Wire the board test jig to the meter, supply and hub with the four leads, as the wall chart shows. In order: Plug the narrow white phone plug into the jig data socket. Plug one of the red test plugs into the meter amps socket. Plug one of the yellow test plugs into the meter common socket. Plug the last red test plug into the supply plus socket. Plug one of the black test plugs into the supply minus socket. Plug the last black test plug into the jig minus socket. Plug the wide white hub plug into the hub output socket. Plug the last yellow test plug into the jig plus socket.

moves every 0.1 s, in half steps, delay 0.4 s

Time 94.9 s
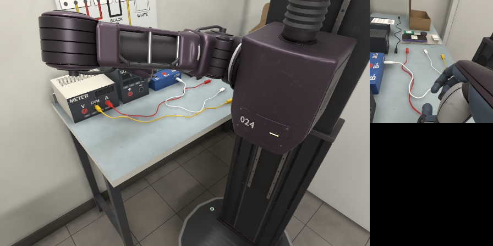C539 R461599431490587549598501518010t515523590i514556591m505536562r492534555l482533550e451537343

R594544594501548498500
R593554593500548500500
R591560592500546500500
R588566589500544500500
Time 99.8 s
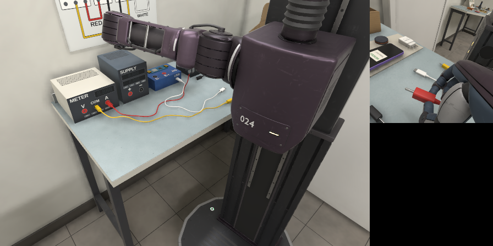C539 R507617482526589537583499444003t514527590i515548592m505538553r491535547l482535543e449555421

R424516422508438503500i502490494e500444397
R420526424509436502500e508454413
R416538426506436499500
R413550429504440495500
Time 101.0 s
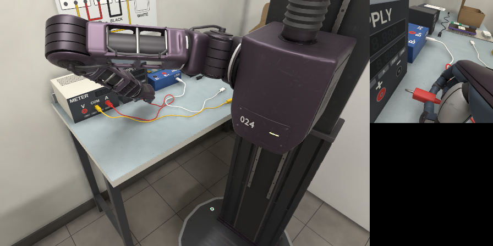C539 R454629441471587540580499560003t514527590i515548591m505538553r491536547l482535543e442544361

hold
hold
R498498506500504500500
R493498510500506500500
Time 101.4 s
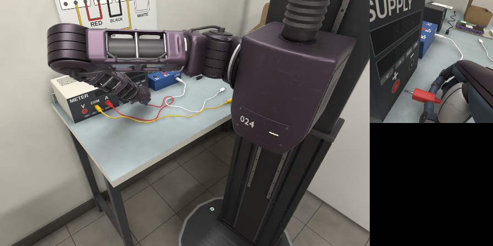C539 R451631443470587539579500561003t514527590i516548591m505538552r491536547l482535543e441548362

R490498513500508500500
R489498512
R492498511
R493498510e499512502
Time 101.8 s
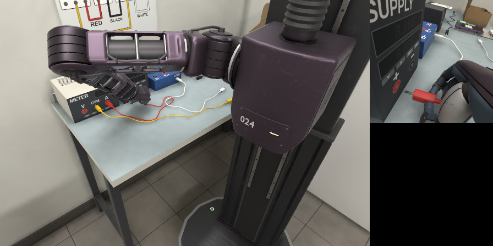C539 R451631443471587539580500560003t513527590i515548592m505538552r491536547l482535543e441549361

Re500514500
hold
Rt502505498i501495497
hold
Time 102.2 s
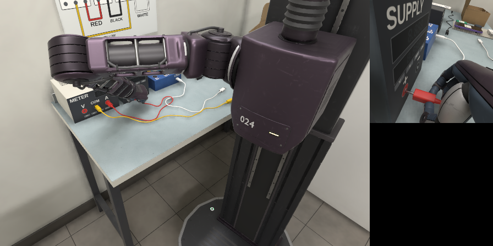C539 R449631445472588540582500558003t513527590i515548592m505538552r491536547l482535543e441553360

hold
R495498506502502501500t502509496i502491495m500500502r500500501
R489498512503502502500t502515492i503486491l500500501
R484498515505500504500t504522487i505481485m500500501
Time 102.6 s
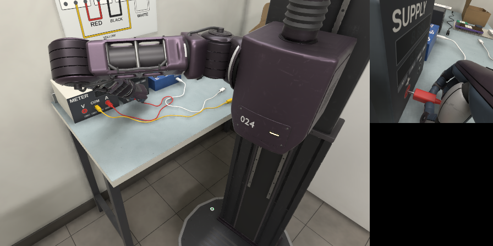C539 R448631446472588540582500558003t513527590i515548591m505538552r491536547l482535543e441554360

R482498514505498504500t505524484i505478482r500500499
R480498517505498504500t506526483i506476480m500500499l500500499
R481498518505500504500
R482498517i507475479
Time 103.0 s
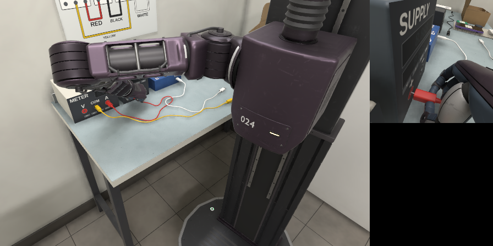C539 R447631447472587541582500557002t513528589i516548591m505538554r491536548l482535544e441555360

Ri507474477
hold
hold
hold
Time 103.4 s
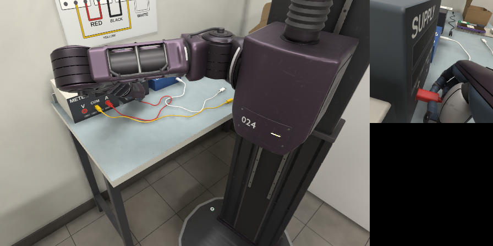C539 R445630449470585543582500557001t510530588i515550592m505538553r492536547l481535543e441558360

hold
hold
hold
R496498502t509522485i507474479r500501500
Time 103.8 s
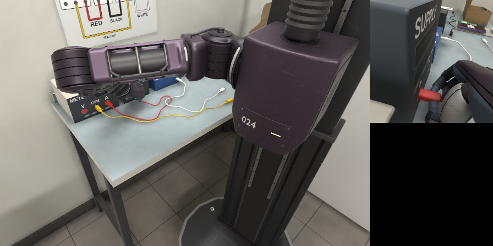C539 R445630449470585543582500557000t509532588i515550592m505538553r492536547l481535543e441558360

R505498496t508520488i506475482
R506498495t507514493i504481488m500500502r500500501l501500501
R506498495t505502500i501495496m500499506r500500503l501498505
Rt504492501i500507499m500499507r500498507l500498504
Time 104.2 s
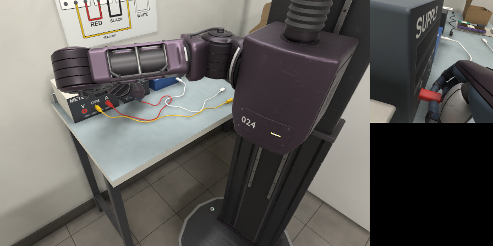C539 R445630449470585543582500557000t509532588i515551592m505538553r492536547l481535543e441558360

Rt503491501i499509499m500500505r500498505l500499505
Rt503490501i499509500m500500504r500499504
Rt500495500i499504500r500500504l501499502
R503500500t500499500i499500500r500500504l501500501
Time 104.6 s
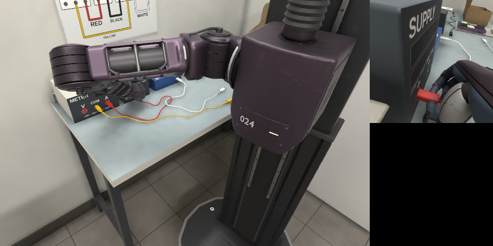C539 R445630449470585544582500557001t512529590i515550592m505537557r492536549l482534546e441557360

R510484490t499503499i500498499r500500502
R522454474t500506499i501495499m500500499r500500499l500500499
R538424453t500508497i501493497m500500497r500500497l500500498
R552408439t501508497i501493497
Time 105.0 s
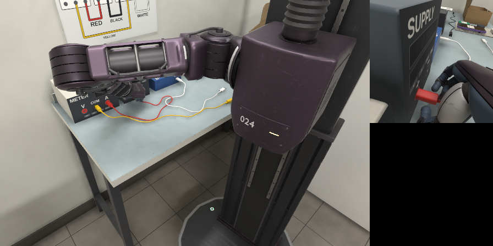C539 R446630448470585544582500557015t515520591i514559591m505536561r492534555l482533549e441557359

R562402432t500498501i500500501m500500502r500500501l500500501
R566402430i499504502m500500502
R554424443
R531458469i500502501m500500501l500500501
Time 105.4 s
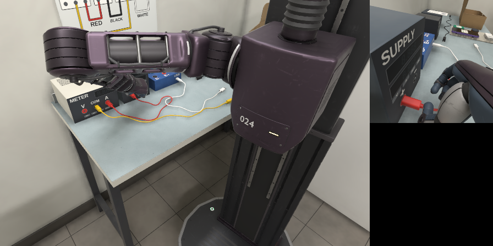C539 R449623444470585543582500557008t514525589i515554590m505536561r492534554l482533549e443548356

Ri500501501
hold
hold
hold
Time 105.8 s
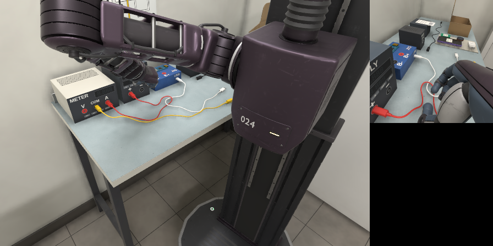C539 R462603430469585543582500558009t514524590i515555591m505536561r492534555l482533549e453529343

B495504498
B488511494
B478520489
B470527485
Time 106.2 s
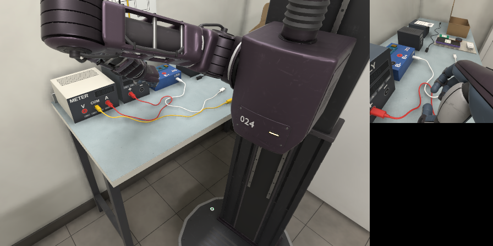C539 R462603430470585543582500557010t514523590i515556592m505536562r492534555l482533550e455529342

B463534481
B458538478
B453542476
B451544476
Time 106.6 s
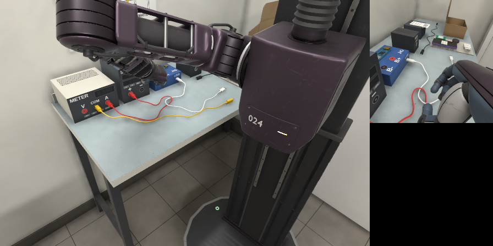C539 R471603433471585544583499556010t514523590i515556592m505536562r492534555l482533550e460529344

B450546475
B451546475
B454543476
B458538479
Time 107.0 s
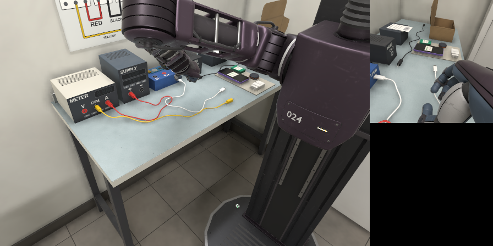C539 R500603442474585546587500550010t514523590i515556592m505536562r492534555l482533550e482529353

B464532482
B471526485
B479520489
B487512493
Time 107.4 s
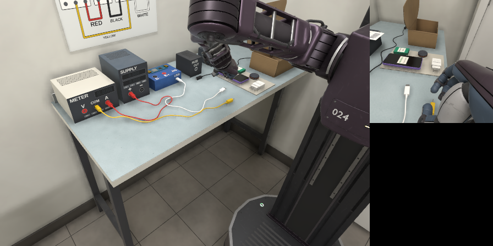C539 R530603448476585548590500544010t514523590i515556592m505536562r492534555l482533550e509529361

hold
hold
hold
hold
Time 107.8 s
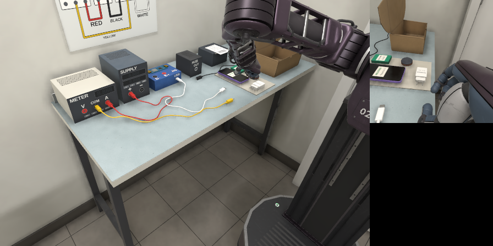C539 R552603451479585549592500540010t514523590i515556592m505536562r492534555l482533550e526529366

hold
hold
hold
hold
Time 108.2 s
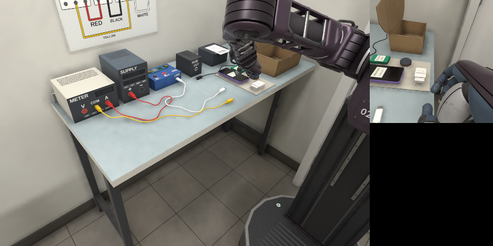C539 R552603452479585549592500540010t514523590i515556592m505536562r492534555l482533550e528529366

R471496538506498502500t500505500i500495500
R441492578513496502500
R423498602522492497500i500495500
R425508599530486493500i500495500
R439530587538476483500
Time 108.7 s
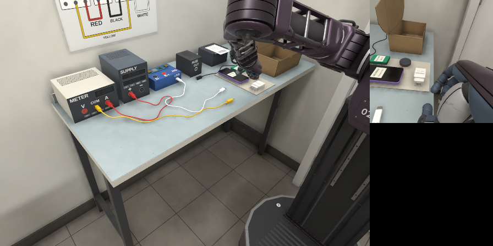C539 R552603451479585549592500540010t514523590i515556592m505536562r492534555l482533550e528529366

R456548575537468478500t500499500i500497500
R466568575522458474500t501500499i501497498
R468576581504452478500t500503500i500499500
R463570595481454485500t500502499i500497499
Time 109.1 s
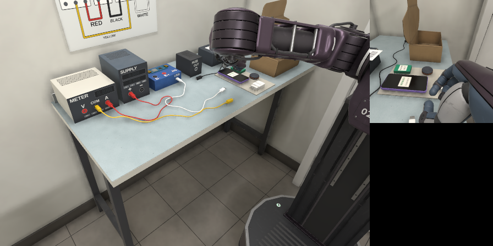C539 R539603469478578558589493544003t514528590i515550592m505536562r492534555l482533550e522544371

R457556603462458497500t501505498i501495498m500500498r500500498l501500498
R453546605449464504500t500501500i500499500m500501500r500499500l501500500
R460538595448468509500t500501501i500502501
R476526562464480508500m500500501r500500501l500500501
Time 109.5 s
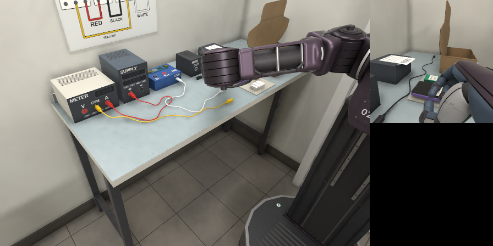C539 R531613482475571565576473559001t515528590i516547591m506536562r492534555l482533550e519563381

hold
hold
hold
hold
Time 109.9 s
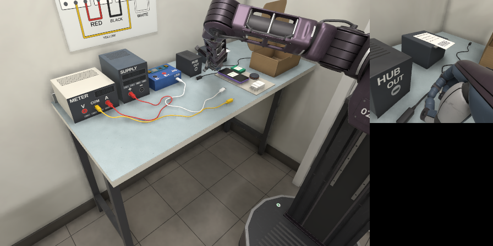C539 R521625504461586533555493583000t515531590i516545591m506537562r492533555l483533549e524543421

R501498498519484492500
R501498498538472483500
R498502499546466479500
R496510502542470481500
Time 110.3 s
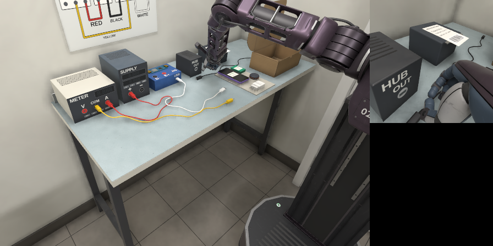C539 R520626507458587525552500586000t515532590i516547592m506536562r492534555l482533550e529541429

R492526511527482488500
R485538519512492494500e504564505
R487542518504498498500e509548514
R493538510e509540512
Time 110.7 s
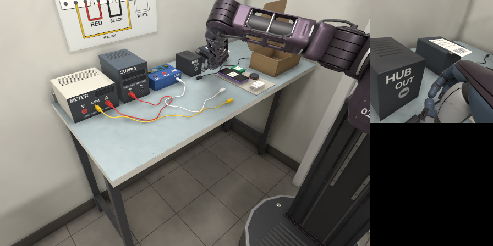C539 R520626507461585536538479590000t515532590i516547592m506536562r492534555l482533550e524550422

R502528497e505528504
R506528489e501520498
R511524486t496496503e499514494
R516518482498500499500t495494505e495506486
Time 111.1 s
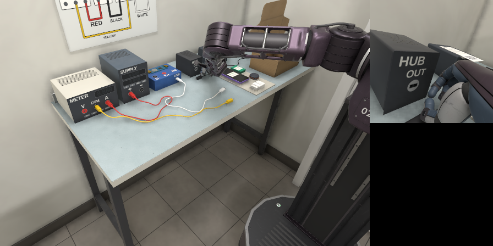C539 R517633511463582543528466590000t515532590i516547592m506536562r492534555l482533550e523563420

R515504481t494492506e496496492
R516484482498496499500t496493503i499502500e495480494
R514474488496480499500t495492503e506456522
R511472496490462497500t498494500i499503500e519446552
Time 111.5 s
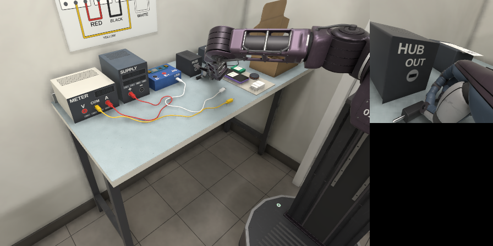C539 R519636509462582543528466590000t518537586i516547592m506536562r492534555l482533550e524565420

R508476499482448497500t501499499
R508484499478440496500t502499499i500503500
R508486499478438496500t502500499
R508488499478438496500t501498499i500504500
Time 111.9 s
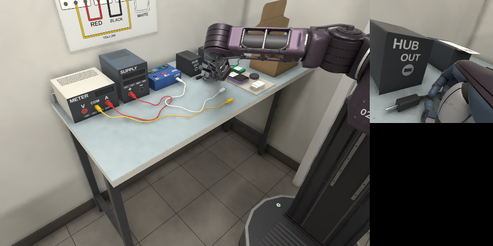C539 R521635506461583540523467591001t513529592i515548592m506536562r492534555l482533550e523561421

R507486498478436496500
R507486498478436496500t500496500i499503500
R506486499478436496500t500497500
R506488499479442494500
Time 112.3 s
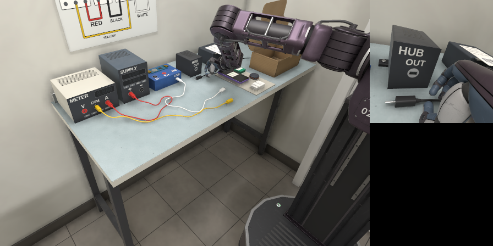C539 R522631506454587516491478597004t514527591i515551592m506536562r492534555l482533550e530553433

R504492498487460498500
hold
hold
hold
